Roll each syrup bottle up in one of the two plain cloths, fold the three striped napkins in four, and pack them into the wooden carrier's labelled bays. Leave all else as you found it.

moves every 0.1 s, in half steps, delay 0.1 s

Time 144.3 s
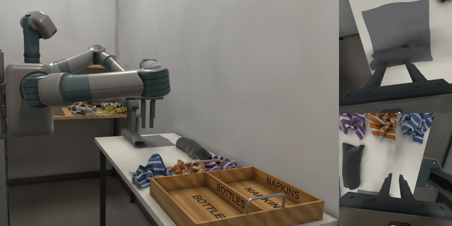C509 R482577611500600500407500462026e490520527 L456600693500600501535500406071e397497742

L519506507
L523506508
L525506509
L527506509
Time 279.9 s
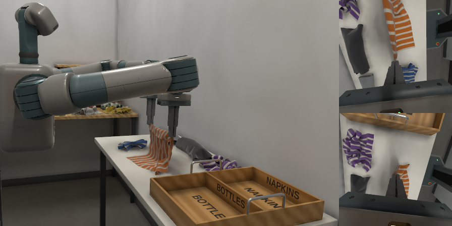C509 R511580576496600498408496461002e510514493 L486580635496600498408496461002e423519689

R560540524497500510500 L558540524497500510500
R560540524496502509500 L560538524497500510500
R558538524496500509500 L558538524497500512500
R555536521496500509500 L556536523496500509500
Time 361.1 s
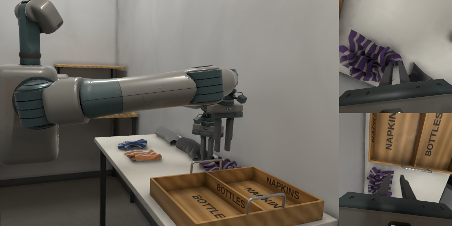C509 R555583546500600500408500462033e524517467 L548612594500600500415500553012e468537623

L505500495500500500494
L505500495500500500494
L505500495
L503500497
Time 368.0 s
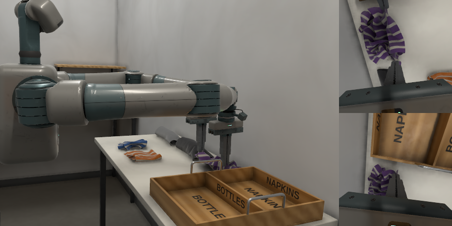C509 R560596555504600502408505460002e524524475 L541597598504600501408504462003e461525634

R473418487 L476440498501498498500e483462516
R468420481 L468434496501500498500e480458520
R460420479 L458426495e475450522
R454420478500500500500 L448420494
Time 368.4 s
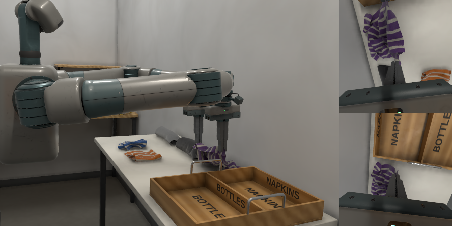C509 R555582552506600502408506461002e524516470 L537587598505600502408506461003e458518637

R451422475 L442418493500500500500
R447428474500500500500 L438420492
R445432473 L435426489500500500500
R441438472 L435434489
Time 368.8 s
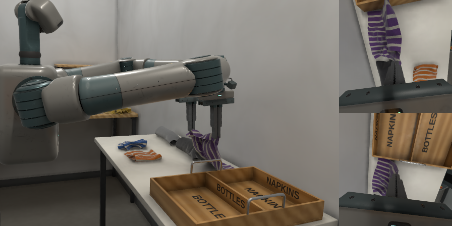C509 R547569548507600502408507461002e522509463 L527573596506600502408506461003e452510642

R437442473 L431440486
R435446471499500502500 L430444484499500502500
R431450471499500504500e487464472 L426448483499500504500e470464519
R428450468 L423450480498500506500e469464517
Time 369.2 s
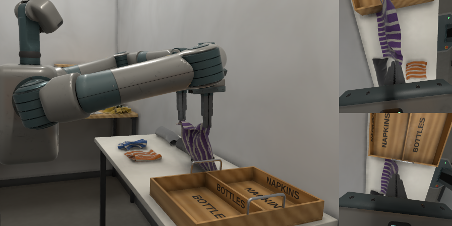C509 R537559543506600503408507461002e521503458 L516562594506600502408506461003e446504646

R422454467498500506500 L418454480498500506500e469466517
R420456466498500506500 L415456478498500506500
R418462466496500507500 L413460477498500506500
R418466466 L413466475498500506500
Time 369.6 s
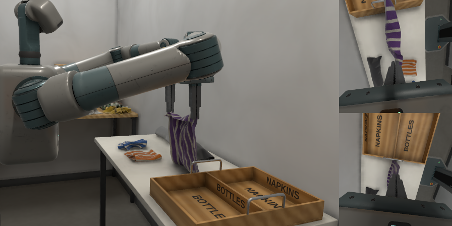C509 R526552539504600502408505461002e519498454 L504555591504600501408504461003e441500648

R416472465497500505500 L413472475497500505500
R416478465498500506500 L412478473497500505500
R414486465498500508500 L410484472496500507500e472480513
R412490464 L408490472498500508500
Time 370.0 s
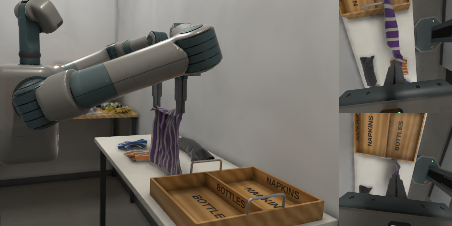C509 R512546533502600501408502461002e517494449 L490549587502600500408501461003e436497651

R408492463497500505500e487478478 L407492469498500508500
R406492463497502505500e487476480 L405494469
R406494463498502508500e487478480 L405494469498500506500
R408496463 L407496469498500506500
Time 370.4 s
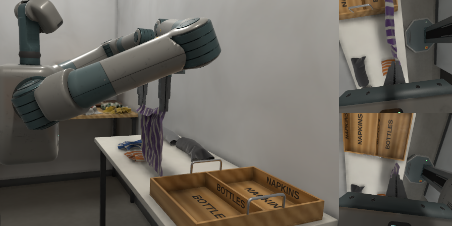C509 R495544526499600499408498461002e514490444 L472548581498600499408498461003e431492654

R414498465498500506500 L413498471
R420500466 L418498472497500503500
R425504470 L424502474
R431510471 L430508473
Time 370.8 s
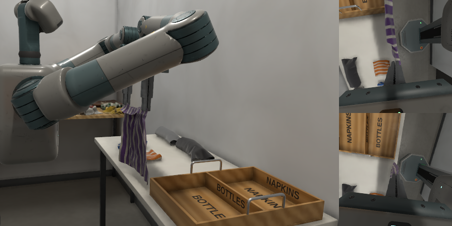C509 R481544520496600499408496462002e513487442 L458547576496600498408496461003e427489654

R443514475e491488494 L440514476
R454516480e493490494 L453516481499500502500
R470512488 L470512488
hold
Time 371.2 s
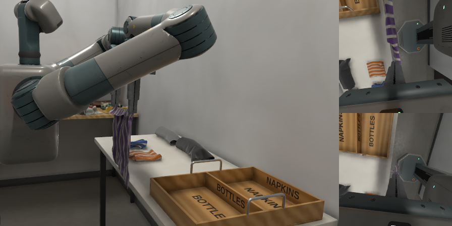C509 R472546516496600498408496462002e511485441 L449549572496600498408495461003e427488654

hold
hold
hold
hold
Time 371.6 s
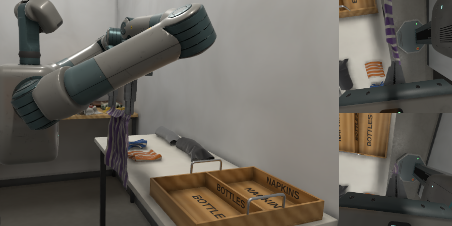C509 R471546515496600498408495462002e511485441 L448549571495600497408495461003e427488654

hold
hold
hold
hold
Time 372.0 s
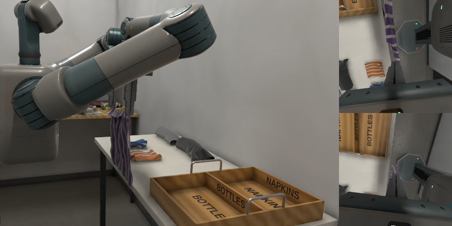C509 R471546515496600498408495462002e511485441 L448549571495600497408494461003e427488654

hold
hold
hold
hold
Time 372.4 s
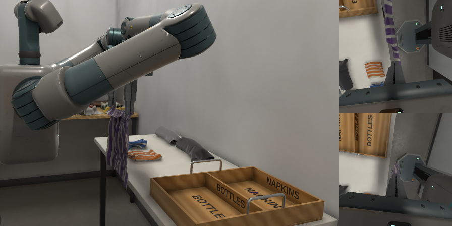C509 R471546515496600498408495462002e511485441 L448549571495600497408494461003e427488654

hold
hold
hold
hold
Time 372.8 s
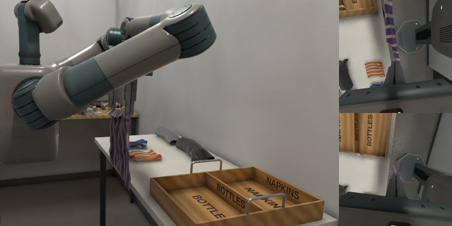C509 R471546515496600498408495462002e511485441 L448549571495600497408494461003e427488654

hold
hold
hold
hold
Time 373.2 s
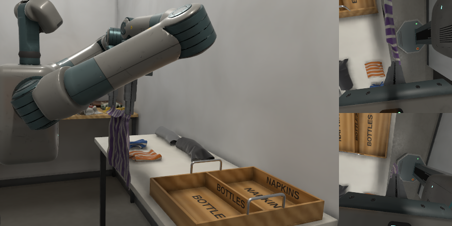C509 R471546515496600498408495462002e511485441 L448549571495600497408494461003e427488654

hold
hold
hold
hold
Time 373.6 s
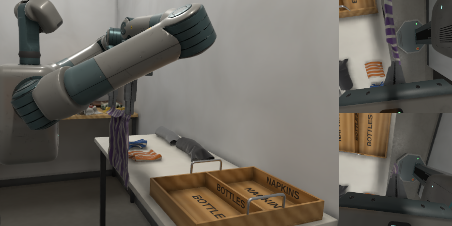C509 R471546515496600498408495462002e511485441 L448549571495600497408494461003e427488654

hold
hold
hold
hold
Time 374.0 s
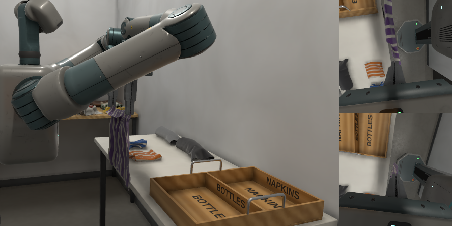C509 R471546515496600498408495462002e511485441 L448549571495600497408494461003e427488654

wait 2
R499502498 L496502499
R499504496 L496504501
R499508496 L495508503
R499510496 L497510503
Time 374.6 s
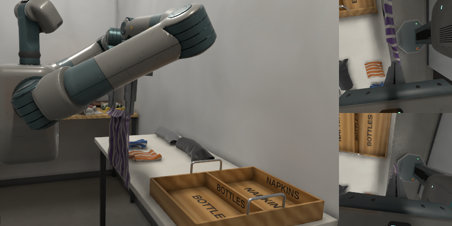C509 R471547515496600498408495462002e511485441 L448549572495600497408494461003e427488654

R499510496 L497510505
R500510494 L497510505
R500510494 L495510505
R500510494 L495510503
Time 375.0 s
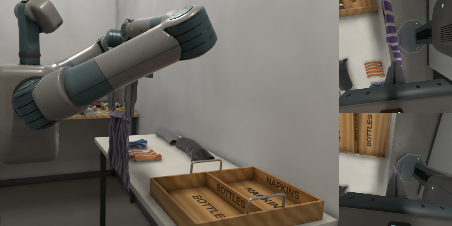C509 R471548514496600498408495462002e512486440 L447551572495600497408494461003e426489655

R500510494 L497510503e495500503
R500510494 L497510503
R500510494 L497508505
R502508494 L495510505
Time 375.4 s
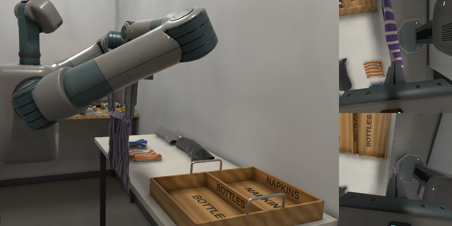C509 R471550513496600498408495462002e512488439 L447553573495600497408494461003e425490656

R502508494 L497510505
hold
R498500499 L498500499
hold
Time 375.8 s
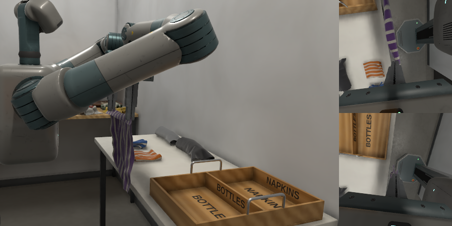C509 R472551513496600499408495462002e512488438 L447554574495600497408494461003e425491656

hold
hold
hold
R499502498
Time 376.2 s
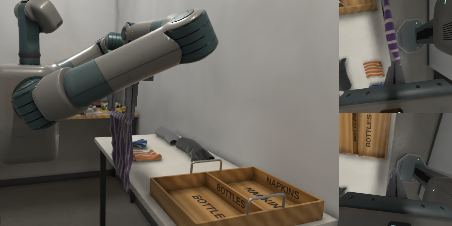C509 R472550513496600498408495462002e512488439 L447553574495600497408494461003e425490656

hold
hold
hold
hold
